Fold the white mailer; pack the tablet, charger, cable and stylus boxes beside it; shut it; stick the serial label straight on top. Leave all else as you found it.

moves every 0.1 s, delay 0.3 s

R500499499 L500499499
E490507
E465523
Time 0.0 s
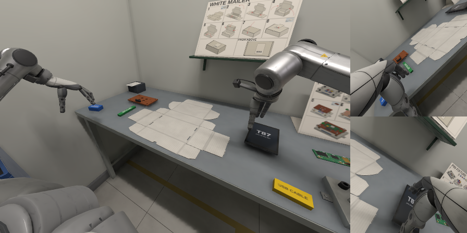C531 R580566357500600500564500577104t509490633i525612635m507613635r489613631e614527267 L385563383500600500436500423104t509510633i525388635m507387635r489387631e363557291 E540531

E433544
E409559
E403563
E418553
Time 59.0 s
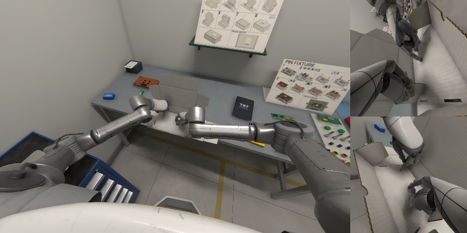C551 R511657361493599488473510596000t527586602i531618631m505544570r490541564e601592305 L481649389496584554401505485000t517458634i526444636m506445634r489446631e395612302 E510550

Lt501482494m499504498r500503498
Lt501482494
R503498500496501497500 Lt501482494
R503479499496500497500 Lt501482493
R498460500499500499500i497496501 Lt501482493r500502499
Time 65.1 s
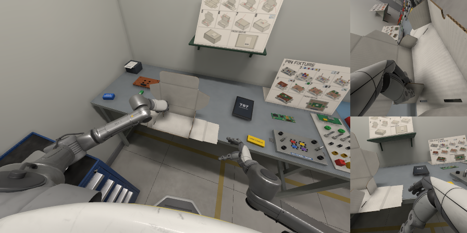C551 R566649321449573546561492579104t509490633i525612635m506612635r489613631e635607214 L480650389496585553401504485000t517459634i525445635m506445634r488447629e394612302 E510550

Lt498483494
Lt497483494
R498499500 Lt497483494
Lt497483494
R499499499 Lt497483494
Lt497483494
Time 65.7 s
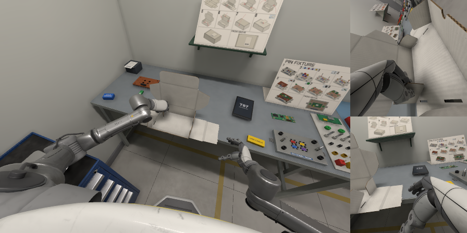C551 R566649321450573546561492579104t509490633i525612635m506612635r489613631e635607214 L480650389496585553401504485000t517459634i525445635m506445634r488447629e394612301 E510550

Rt500497499i500496501m500494500r500494500 Lt497483494
Rt498487495i501490502m500482501r500484502 Lt497483494
Ri501481503m501482500r500482502 Lt497483494
Ri501481502m501484500r500482501 Lt497483494
Ri500484501m500486500r500482499 Lt497483494
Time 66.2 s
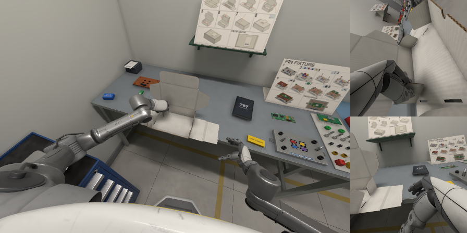C551 R565649320450573546561492579104t508488632i525610635m506608635r489609631e635607214 L480650389496585553401504485000t517459634i525445635m506445634r488447629e394612301 E510550

Ri499489500m499487500r500485498 Lt497483494
Ri499492499m499490500 Lt497483494
Ri499495499 Lt497483494
Ri500496498 Lt497483494
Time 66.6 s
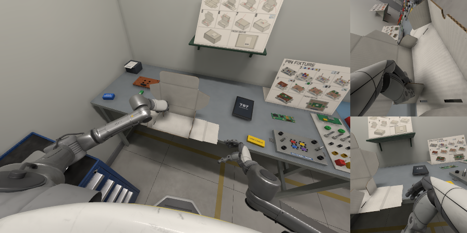C551 R565649320450573546561492579093t507477628i526587638m507585636r489584632e635607214 L480650389496585553401504485000t517459634i525445635m506445634r488447629e394612301 E510550

Ri500497499 Lt497483494
Ri500498499 Lt497483494
Lt497483494
Lt497483494
R499501500 Lt497483494
R498516504500501500500 Lt497483494
R498533509 Lt497483494
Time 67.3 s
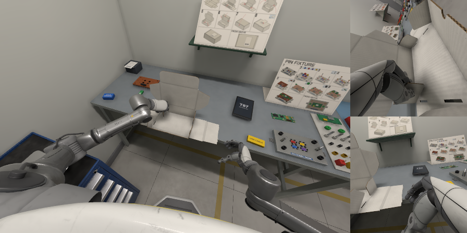C551 R565649320450573546561492579085t507477628i525578635m506578636r489578631e635607214 L480650389496585553401504485000t517459634i525445635m506445634r488447629e394612301 E510550

R498540511e483520503 Lt497483494
R498539510e484518505 Lt497483494
R499526506e488512503 Lt497483494
Lt497483494
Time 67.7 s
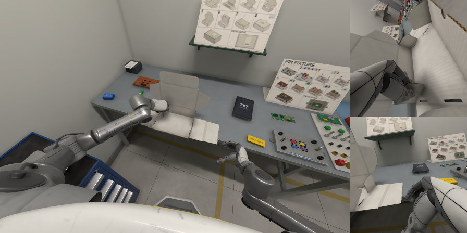C551 R565658323450573546562492578085t507477628i525578635m506578636r489578631e629614214 L480650389496585553401504485000t517459634i525445635m506445634r488447629e394612301 E510550

R499500499 Lt497483494
Lt497483494
Lt497483494
Re510492513 Lt497483494
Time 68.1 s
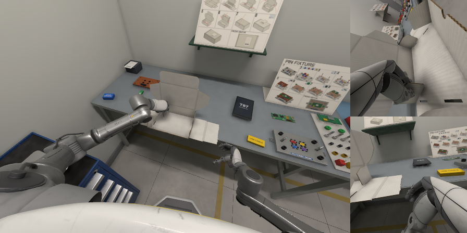C551 R565667326450573547562492578085t507477628i525578635m506578636r489578631e626617215 L480650389496585553401504485000t517459634i525445635m506445634r488447629e394612301 E510550

Re520482525 Lt497483494
Re522478531 Lt497483494
Re520477533 Lt497483494
R500499500e518477534 Lt497483494
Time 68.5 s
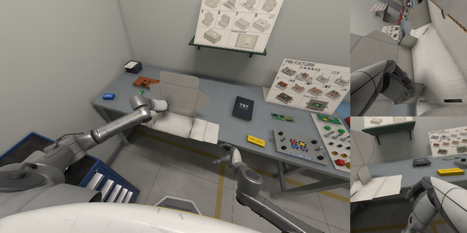C551 R564667326450573547562492578085t507477628i525578635m506578636r489578631e628616217 L480650389496584553401504485000t517459634i525445635m506445634r488447629e394612302 E510550

Re515477534 Lt497483494
Re510483525 Lt497483494r501504498
Lt497483494
Lt497483494
